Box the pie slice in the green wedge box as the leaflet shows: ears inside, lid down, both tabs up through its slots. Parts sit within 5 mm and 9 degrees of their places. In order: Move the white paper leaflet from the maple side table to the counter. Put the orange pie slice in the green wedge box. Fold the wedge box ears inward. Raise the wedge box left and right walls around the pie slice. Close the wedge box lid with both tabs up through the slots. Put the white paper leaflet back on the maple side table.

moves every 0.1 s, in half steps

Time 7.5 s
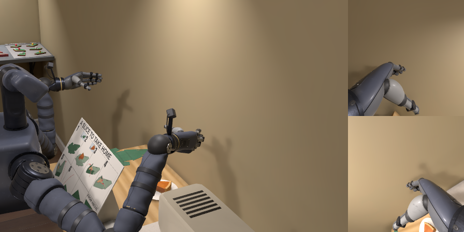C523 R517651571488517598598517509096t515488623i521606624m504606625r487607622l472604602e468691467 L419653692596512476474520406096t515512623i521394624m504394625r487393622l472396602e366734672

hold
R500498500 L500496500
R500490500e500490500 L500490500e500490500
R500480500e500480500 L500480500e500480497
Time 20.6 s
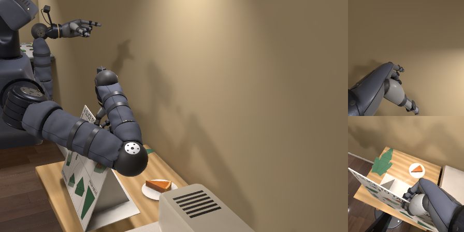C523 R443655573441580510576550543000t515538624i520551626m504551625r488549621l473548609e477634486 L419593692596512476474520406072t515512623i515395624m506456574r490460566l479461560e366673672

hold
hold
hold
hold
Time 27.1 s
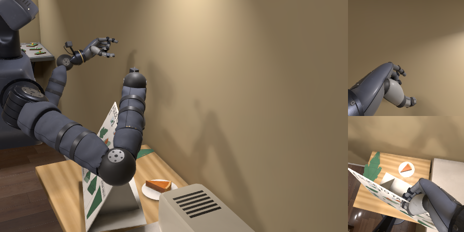C523 R465650561435572524576559527000t515538624i522551626m504551625r488550622l473548609e469630468 L442615696600505495493559419044t515494625i515413626m506456574r490460565l479460560e363692641

R552492445500526500500 L541574470543500494500t500503500i500497500m500500501r500500501l500501500e384496507
R548492448500526500500 L535572469541502496500e362462559
R546494450500524500500 L530570472541502498500
R544496450498524500500 L527572470543506498500
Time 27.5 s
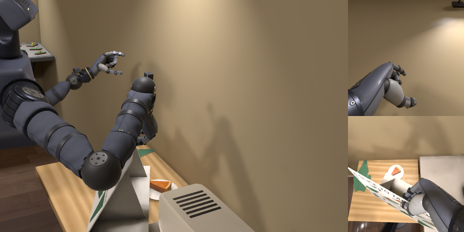C523 R476649550441572536580559512000t515538624i522551626m504551625r488550621l473548609e461627457 L450631689600505496494581442048t515496625i515410626m506456575r490460566l478461560e335685651

R546496446498526502500 L526576463546510501500
R551494443500528502500 L522580457550512503500
R551496439500530500500 L521580453553516508500
R548498434500530500500 L519580452555518512500
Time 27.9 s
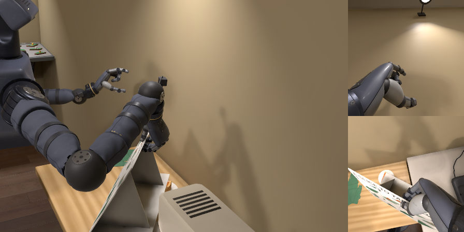C523 R487648539449572547580559495000t515538624i522551626m504551625r488550621l473548609e454622449 L455649681599511490487596475048t515497625i515410626m506456575r490460566l478461560e327665672

R546498436500530500500 L515580456557520514500
R543498438500532500500 L508582457556522518500
R543498438500532500500 L506586458555524524500
R543500438500532500500 L504588460555524528500
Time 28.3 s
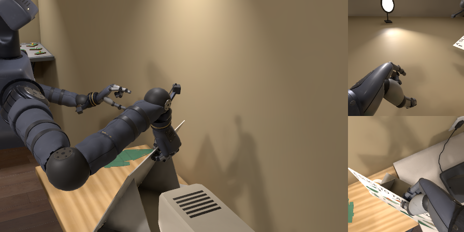C523 R497648526462572558577559477000t515538624i522551626m504551625r488550621l473548609e446617443 L457668671594530483473595518048t515497625i515410626m506456575r490460566l478461560e331655682

R541502437500532500500 L500588462554524532500
R539502437500534500500 L493588463553524536500
R537502439500534500500 L487590468555522540500
R532504444500532500500 L482586471551522542500
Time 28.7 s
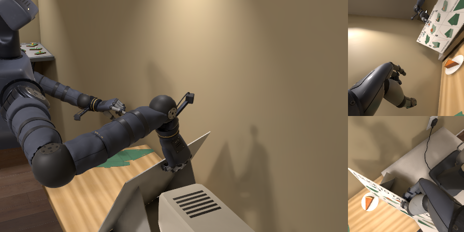C523 R507649513477572565569559459000t515538624i522551626m504551625r488550621l473548609e440613439 L456689663579560486458570558048t515497625i515410626m506456575r490460566l478461560e337645689

R530504450500530500500 L477576476545518541500
R527504453500528500500 L477570480541516538500
R522504459500526502500 L474562484535514535500e538460520
R517502464500522502500 L474552486530512533500e538466516
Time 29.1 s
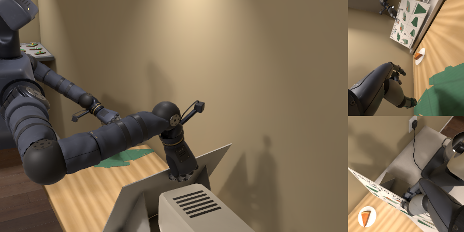C523 R513650504490572568560559447000t515538624i522551626m504551625r488550621l473548609e437611437 L451703659560580498452539578048t515497625i515410626m506456575r490460566l478461560e344636694

R517502466500520500500 L473548488528510530500e542464514
R517502468500520500500t503529486i497483492 L473544488528510530500e549462513
R516502470502520500500 L468538487526510530500e549460511
R516502474502516500500 L467530489522506527500e535472507
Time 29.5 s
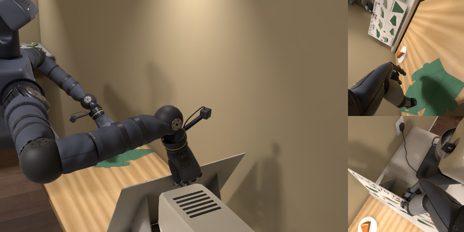C523 R517651497500572569551559438000t515538624i523551626m504551625r488550621l473548609e435610437 L445714657542590511452511587048t515497625i515410626m506456575r490460566l478461560e354629697

R508500485500508500500 L480516495
hold
hold
hold
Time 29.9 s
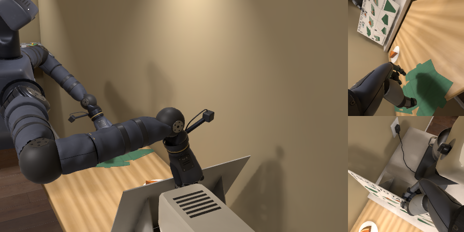C523 R519651494504572569548559435000t515538624i524550626m504551625r487550622l473548609e435610437 L441717656533593517453501588048t515497625i515410626m506456575r490460566l478461560e356627697

hold
R501510494504500503500 L498522500
R503522490507502505500 L498542502
R504526488509502505500t504529486i496483492m501496498 L498550502502502500500
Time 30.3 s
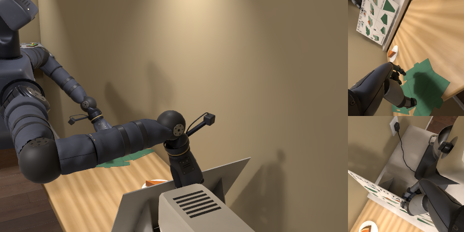C523 R519653493503572570547561436000t515538624i523550626m504551625r487550622l472548609e435610437 L441720656533593517453501588048t515497625i515410626m506456575r490460566l478461560e357629697

R503524490509500505500 L500544502
R503522492507500505500 L498534500500500500500
R501520494505500505500i499484493m500497499r501496498 L498522500
R499516496 L498512500
